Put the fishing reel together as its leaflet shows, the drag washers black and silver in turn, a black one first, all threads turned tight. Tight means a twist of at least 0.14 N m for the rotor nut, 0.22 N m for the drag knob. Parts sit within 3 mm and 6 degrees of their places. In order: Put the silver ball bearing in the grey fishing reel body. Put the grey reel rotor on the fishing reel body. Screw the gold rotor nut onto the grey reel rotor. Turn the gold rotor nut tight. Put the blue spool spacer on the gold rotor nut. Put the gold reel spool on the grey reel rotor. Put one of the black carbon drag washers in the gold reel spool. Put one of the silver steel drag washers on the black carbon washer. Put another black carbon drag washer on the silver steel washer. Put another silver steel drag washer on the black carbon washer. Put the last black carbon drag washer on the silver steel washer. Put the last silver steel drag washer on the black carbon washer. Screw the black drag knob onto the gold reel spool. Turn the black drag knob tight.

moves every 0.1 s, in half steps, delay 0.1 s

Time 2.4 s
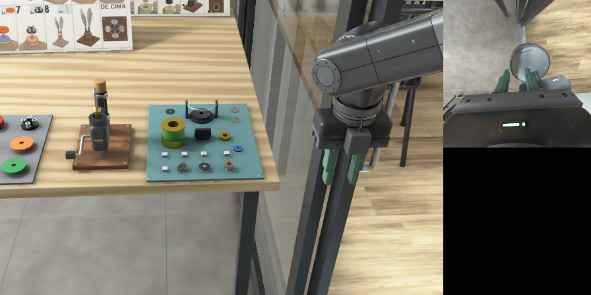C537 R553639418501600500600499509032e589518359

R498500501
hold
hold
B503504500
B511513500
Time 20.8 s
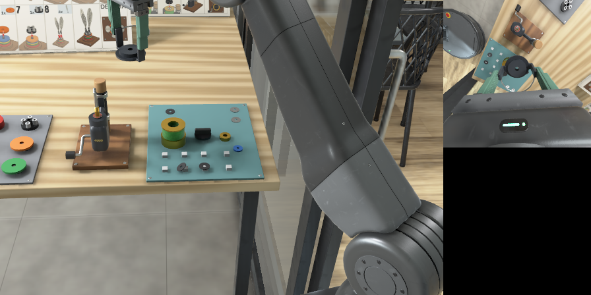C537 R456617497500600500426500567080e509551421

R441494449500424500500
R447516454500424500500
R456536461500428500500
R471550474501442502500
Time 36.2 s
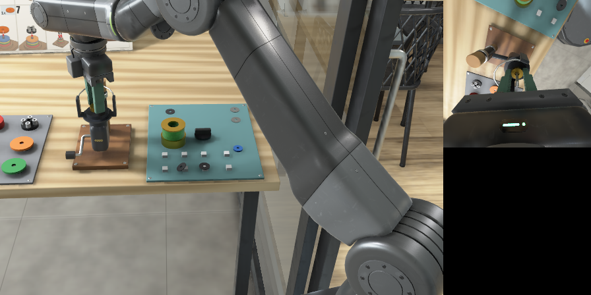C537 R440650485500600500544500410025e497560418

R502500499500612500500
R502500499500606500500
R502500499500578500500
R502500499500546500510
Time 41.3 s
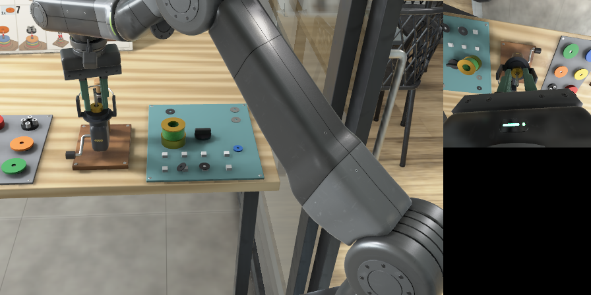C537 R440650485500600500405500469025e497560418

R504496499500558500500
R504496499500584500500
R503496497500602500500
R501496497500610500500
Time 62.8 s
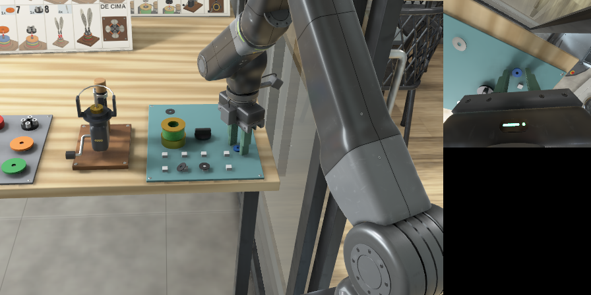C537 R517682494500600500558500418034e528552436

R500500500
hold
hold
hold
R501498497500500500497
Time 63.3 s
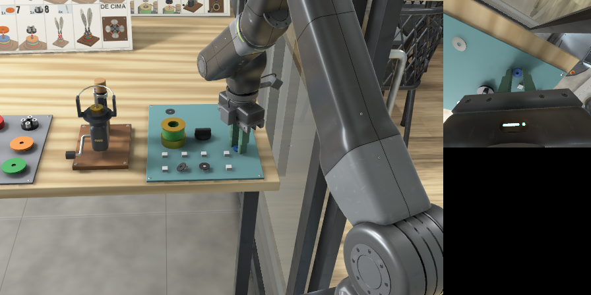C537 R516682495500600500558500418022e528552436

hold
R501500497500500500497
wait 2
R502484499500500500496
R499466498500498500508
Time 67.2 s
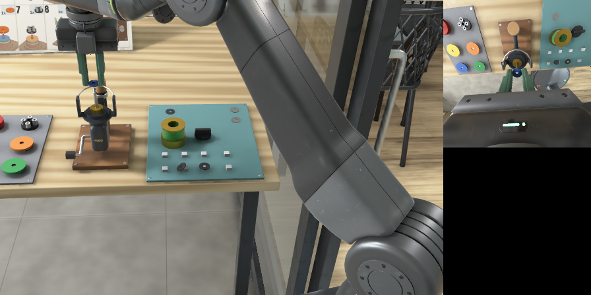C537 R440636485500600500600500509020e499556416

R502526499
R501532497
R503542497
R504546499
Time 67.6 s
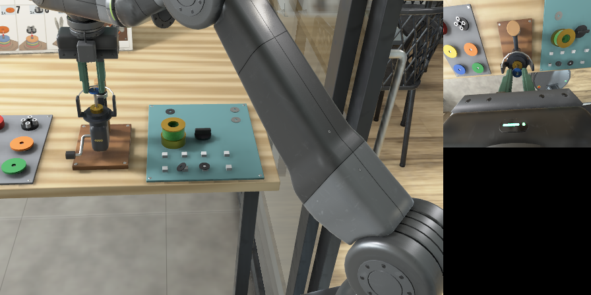C537 R440641485500600500600500509020e498557417

R504534499
R502518499500500500510
R502506499500500500508
hold
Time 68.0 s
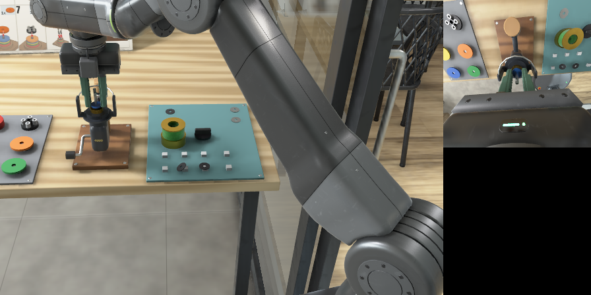C537 R440649485500600500600500509020e497559418

hold
hold
hold
hold
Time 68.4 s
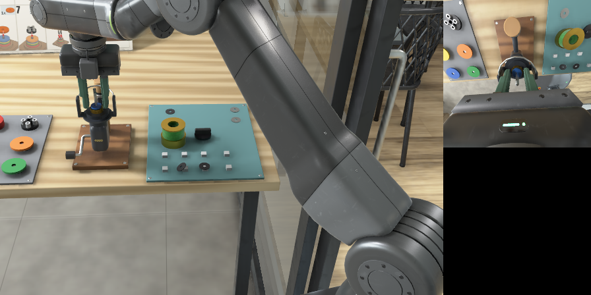C537 R440649485500600500600500509028e497560418

hold
R503484497
R503466497
R502444499
R504436500500500500540
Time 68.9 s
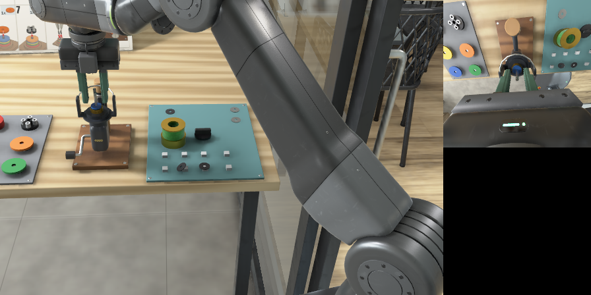C537 R440646484500600500600500509028e498558418

R519446506500500500540
R538464512500500500540
R566486523500500500540
R586502532500500500540
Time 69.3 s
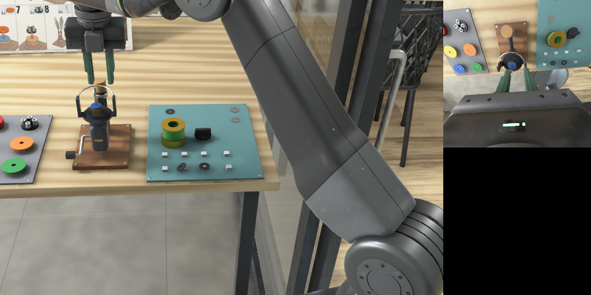C537 R445635487500600500600500509039e501554417

R597522537500500500521
R594536536
R586550532
R579560529
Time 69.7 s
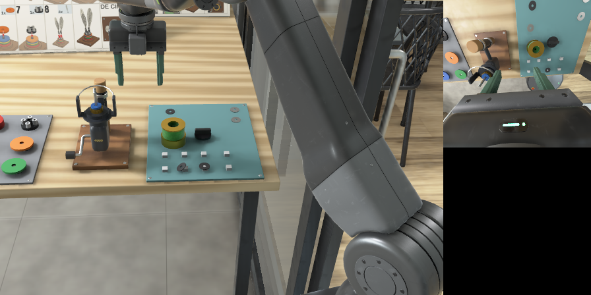C537 R465641494500600500600500509071e510550420

R568574524
R554582519
R534574511
R519556506
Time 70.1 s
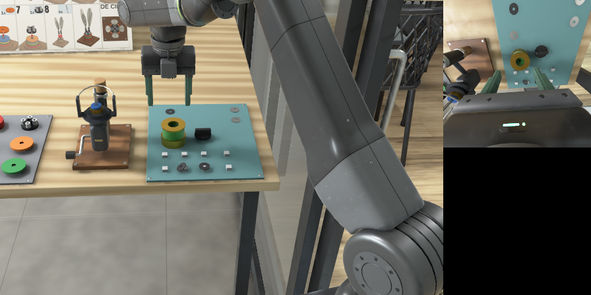C537 R478658499500600499600500509071e514552427

R509536501
R504520499
hold
R501500497
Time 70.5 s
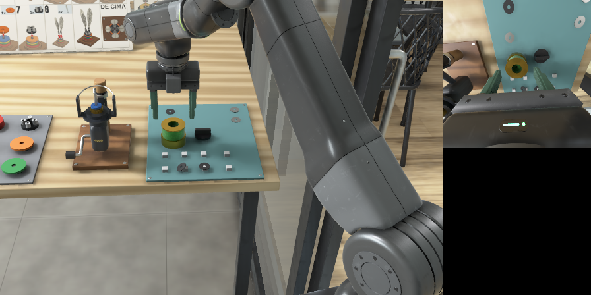C537 R479665500500600500600500509071e513555430

hold
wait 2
R502504499
R502510499
R502520499
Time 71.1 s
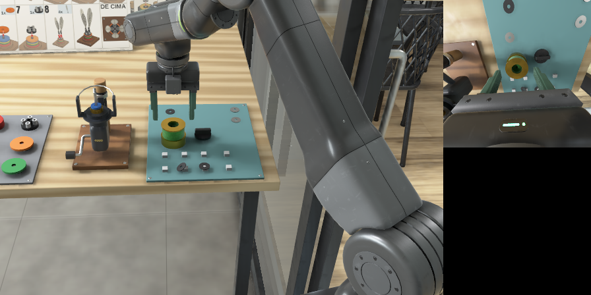C537 R479666500500600500600500509071e513556430

R501524497
R501520497
R501510497
R502504499
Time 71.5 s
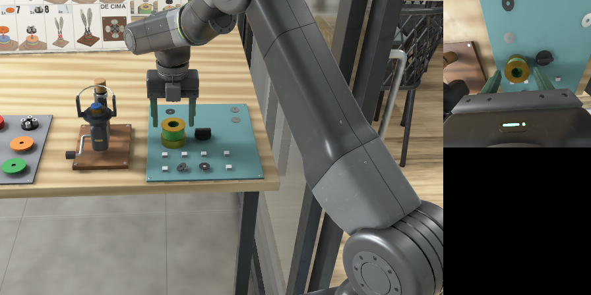C537 R479670500500600500600500509071e512558431

hold
R502500499500500500480
hold
hold
hold
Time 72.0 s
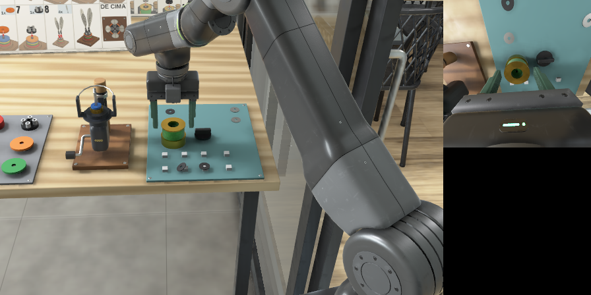C537 R479671500500600500600500509071e512558432

hold
R502498499500500500494
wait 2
R501480497
R501458497
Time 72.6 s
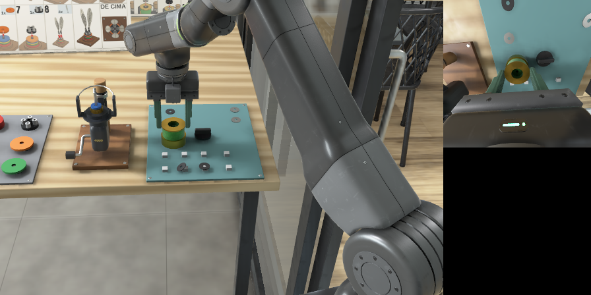C537 R479671500500600499600500509054e512559432

R494428496
R485404493
R469394486
R456396480
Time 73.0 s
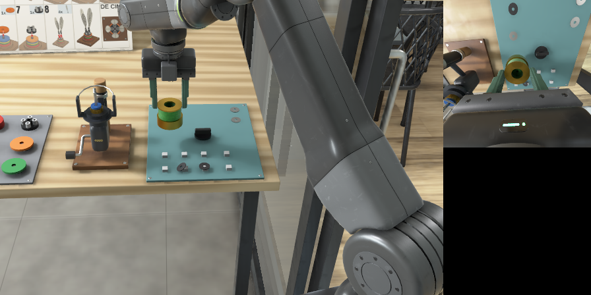C537 R476654499500600500600500509054e514553427

R444404476
R435410473
R426418467
R421428465
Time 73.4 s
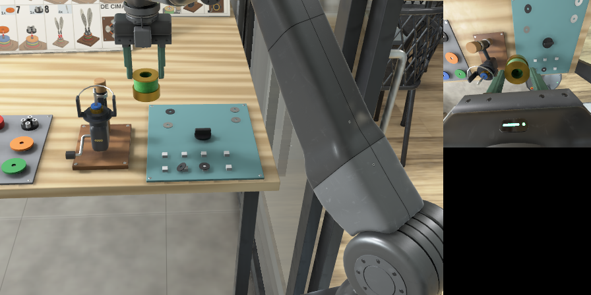C537 R465636495500600500600500509054e512548420

R414440463
R414456463
R431480470
R454502479
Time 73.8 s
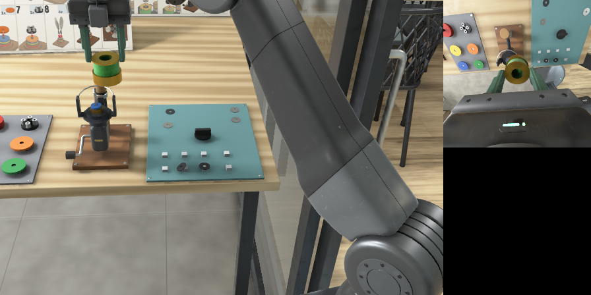C537 R445623486501600500600499509054e504551416

R479510490
R494510496
hold
hold
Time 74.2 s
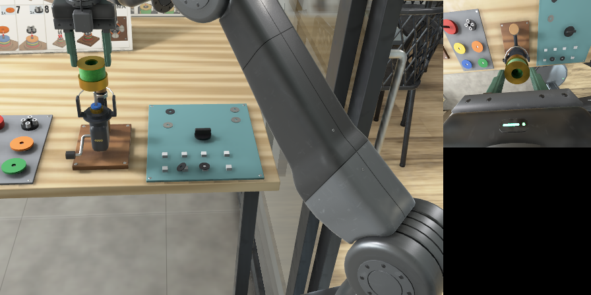C537 R440625485500600499600500509054e501554415

hold
R504506499
R504516499
R504526499
R502530499
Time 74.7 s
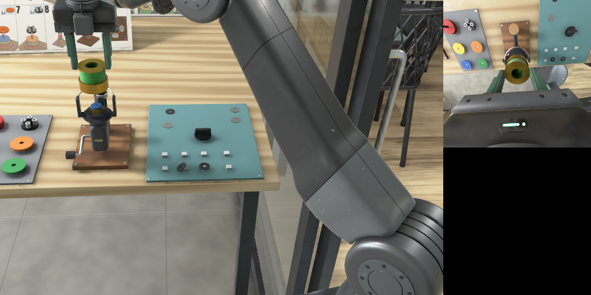C537 R440627484500600500600500509054e500554416

R502532499
R503532497
R503536497
R504540499
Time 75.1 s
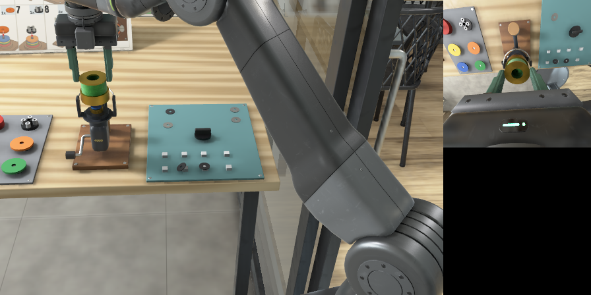C537 R440634485500600500600500509054e499556416

R502532499
R502518499501500502510
hold
R504498499
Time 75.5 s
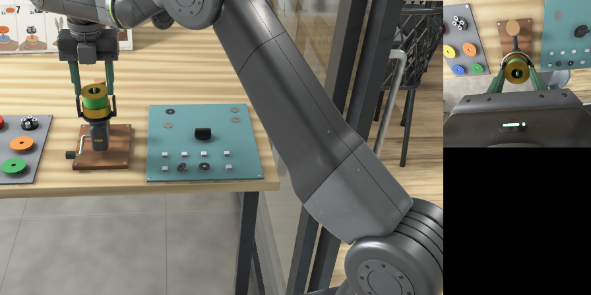C537 R440642485500600500600500509054e498557417

hold
R502500499
hold
hold
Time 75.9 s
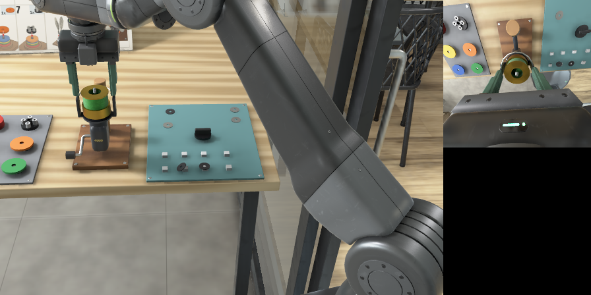C537 R440642485500600500600500509064e499557417

hold
R504482499
R504470500500500500469
R510464509
R520470520
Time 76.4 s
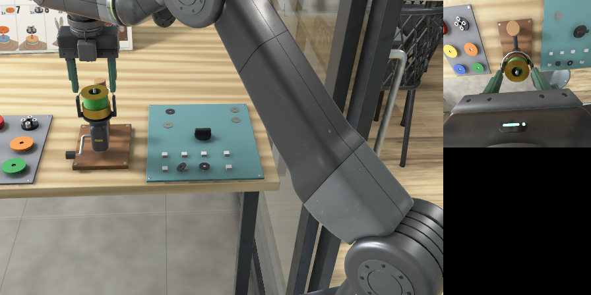C537 R440639485500600500600500509064e499556417

R535484544
R549502565
R559522579
R561532578
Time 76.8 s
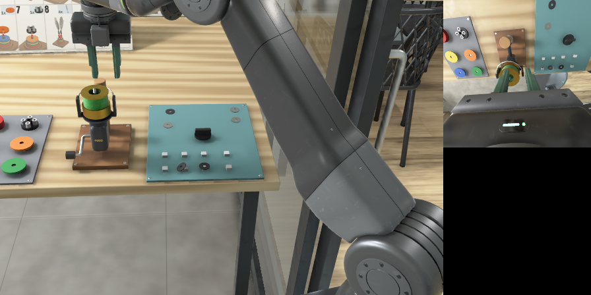C537 R447636494500600500600500509033e502558422

R560540576
R557546573
R554554572
R553558568
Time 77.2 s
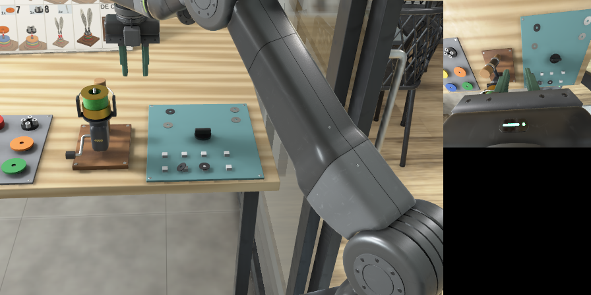C537 R459644511500600499600500509033e505565433

R549564563
R545570558
R540580551
R534582541
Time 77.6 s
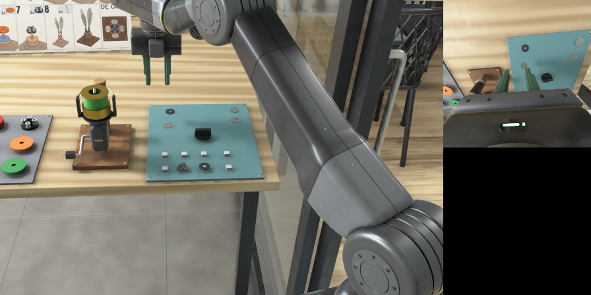C537 R469659525500600499600500509033e508577443

R522572526
R511554513
R506534504
R504518500
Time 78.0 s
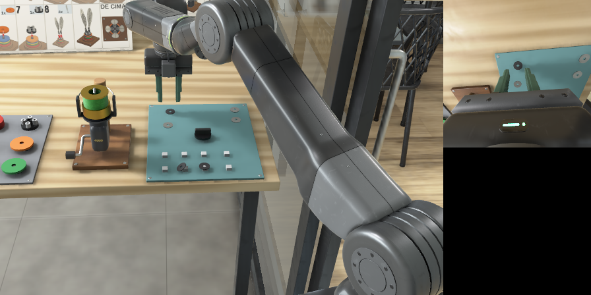C537 R474674531500600499600500509033e508588450

hold
hold
R501498497
hold
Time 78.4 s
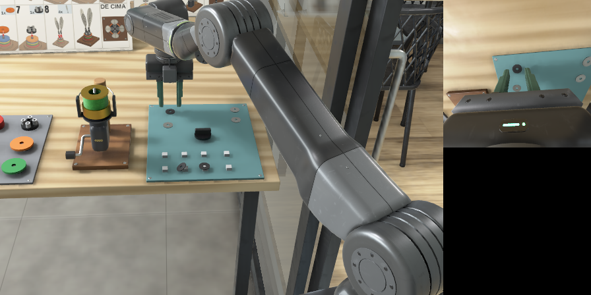C537 R474677531500600500600500509033e508589450

hold
hold
hold
R501498497
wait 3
R502508499
R502520499
R502524499
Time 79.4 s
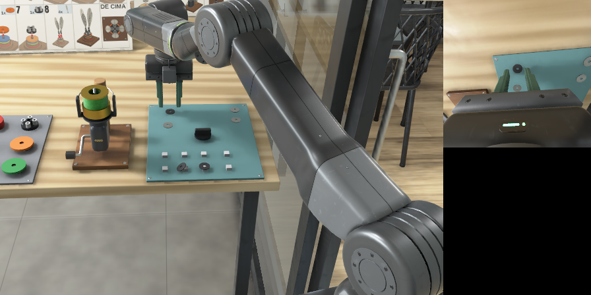C537 R474678531500600500600500509033e508589450

R504518499
R504508499
R502502499
hold
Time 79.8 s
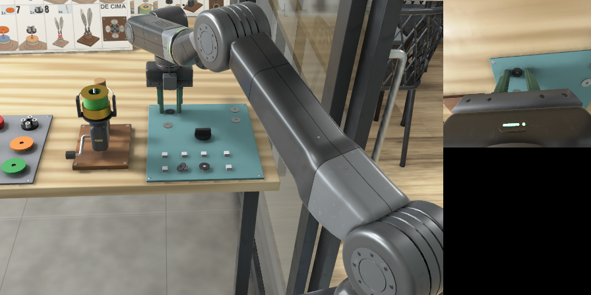C537 R474682531500600500600500509033e508591451

R501500497502500499491
hold
hold
hold
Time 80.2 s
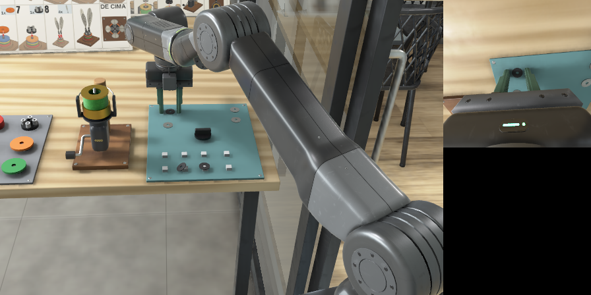C537 R474682532500600501600500509027e508591450

R502500499500500500494
hold
hold
R504502499
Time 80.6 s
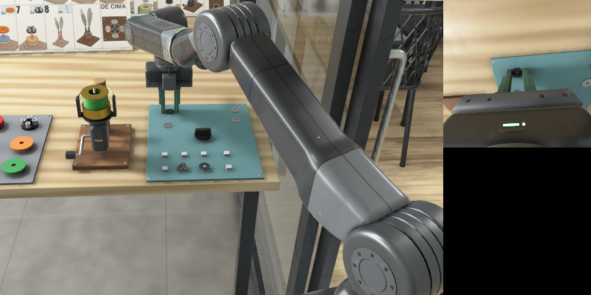C537 R474682531500600500600500509023e508591451

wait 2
R502484499
R500464496
R492434484
R480416469
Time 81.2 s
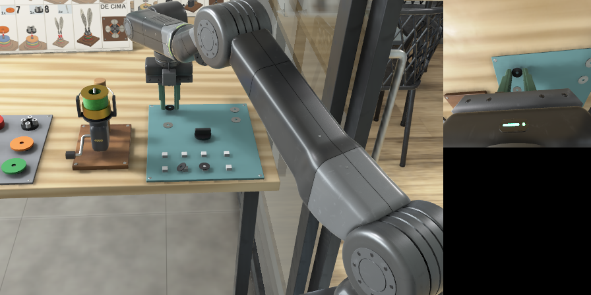C537 R474677531500600500600500509023e508589450

R470410453
R462414442
R454420434
R450426429
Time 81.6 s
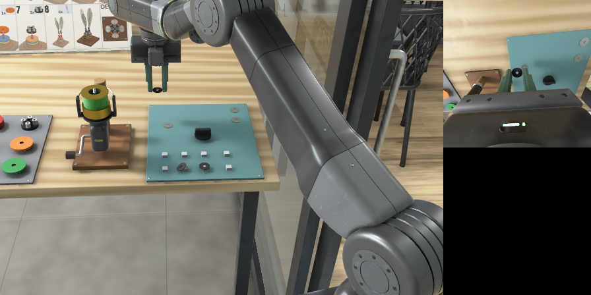C537 R467659521500600501600500509023e507576442

R450430427
R449434425
R448438421
R447442419
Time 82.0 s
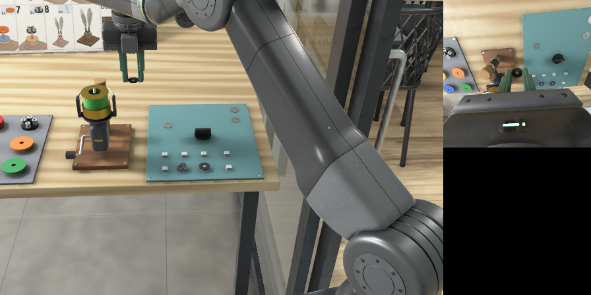C537 R455645505500600501600500509023e504564430

R445450420
R448460421
R458478437
R471496455
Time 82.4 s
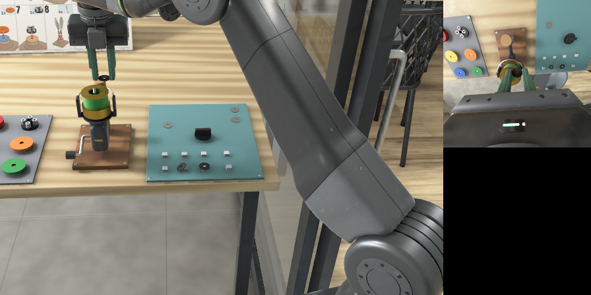C537 R443635489500600501600500509023e501556419

R487508477
R497508491
hold
hold
